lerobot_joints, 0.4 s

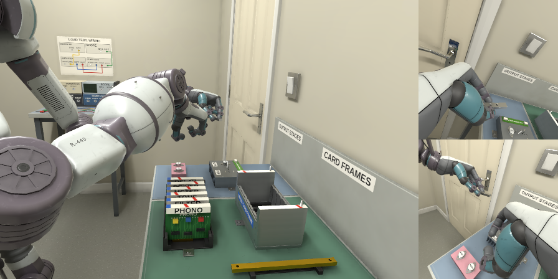R joints 53 28 -61 111 41 -63 49, 590 126 144, -10 35 -93, 89 46 8, 13, tips 24 35 133, 26 82 135, 9 54 93. L joints 23 21 12 101 57 -70 30, 714 303 183, 21 -79 -58, -97 -26 1, 1, tips 22 -42 153, 24 -70 155, 8 -56 78. Torso joints 569. Base. Camera 531 -760 407, 14 95 -28, 99 -14 4
{"right_j1.pos": 53.1, "right_j2.pos": 28.1, "right_j3.pos": -61.1, "right_j4.pos": 111.3, "right_j5.pos": 41.5, "right_j6.pos": -62.7, "right_j7.pos": 48.7, "right_grip.pos": 11, "right_thumb_x.pos": 24.2, "right_thumb_y.pos": 34.6, "right_thumb_z.pos": 133.3, "right_index_x.pos": 25.9, "right_index_y.pos": 81.6, "right_index_z.pos": 134.9, "right_middle_x.pos": 8.6, "right_middle_y.pos": 54.0, "right_middle_z.pos": 92.8, "left_j1.pos": 22.8, "left_j2.pos": 21.3, "left_j3.pos": 11.9, "left_j4.pos": 100.6, "left_j5.pos": 57.2, "left_j6.pos": -69.6, "left_j7.pos": 30.3, "left_grip.pos": 1, "left_thumb_x.pos": 21.5, "left_thumb_y.pos": -41.6, "left_thumb_z.pos": 152.8, "left_index_x.pos": 24.4, "left_index_y.pos": -69.7, "left_index_z.pos": 154.6, "left_middle_x.pos": 8.5, "left_middle_y.pos": -55.8, "left_middle_z.pos": 78.3, "t1.pos": 568.7, "forward.pos": 0.0, "left.pos": 0.0, "turn_left.pos": 0.0}

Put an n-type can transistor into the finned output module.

{"right_j1.pos": 59.4, "right_j2.pos": 17.8, "right_j3.pos": -73.2, "right_j4.pos": 102.9, "right_j5.pos": 38.7, "right_j6.pos": -70.4, "right_j7.pos": 38.2, "right_grip.pos": 11, "right_thumb_x.pos": 24.3, "right_thumb_y.pos": 34.2, "right_thumb_z.pos": 133.2, "right_index_x.pos": 26.0, "right_index_y.pos": 81.9, "right_index_z.pos": 135.4, "right_middle_x.pos": 8.6, "right_middle_y.pos": 54.1, "right_middle_z.pos": 93.0, "left_j1.pos": 22.8, "left_j2.pos": 21.3, "left_j3.pos": 11.9, "left_j4.pos": 100.7, "left_j5.pos": 57.2, "left_j6.pos": -69.7, "left_j7.pos": 30.4, "left_grip.pos": 0, "left_thumb_x.pos": 23.2, "left_thumb_y.pos": -52.5, "left_thumb_z.pos": 149.9, "left_index_x.pos": 26.4, "left_index_y.pos": -59.7, "left_index_z.pos": 151.0, "left_middle_x.pos": 8.5, "left_middle_y.pos": -55.8, "left_middle_z.pos": 78.1, "t1.pos": 568.3, "forward.pos": -0.2, "left.pos": 0.0, "turn_left.pos": 0.0}
